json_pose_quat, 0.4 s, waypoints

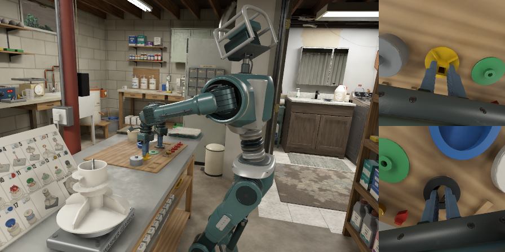R 570 -186 29, 1 0 -100, 80 -60 1, 13. L 541 14 40, 0 0 -100, 12 -99 0, 20. Base. Camera -212 1096 507, 40 -89 -22, -90 -42 5
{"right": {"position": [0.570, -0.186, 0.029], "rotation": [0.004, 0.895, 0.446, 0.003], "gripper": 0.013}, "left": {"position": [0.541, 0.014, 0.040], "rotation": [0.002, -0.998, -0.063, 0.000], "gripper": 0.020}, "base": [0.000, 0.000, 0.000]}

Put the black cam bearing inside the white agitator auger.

{"right": {"position": [0.568, -0.184, 0.042], "rotation": [0.002, 0.895, 0.447, 0.001], "gripper": 0.016}, "left": {"position": [0.541, 0.014, 0.055], "gripper": 0.000}}
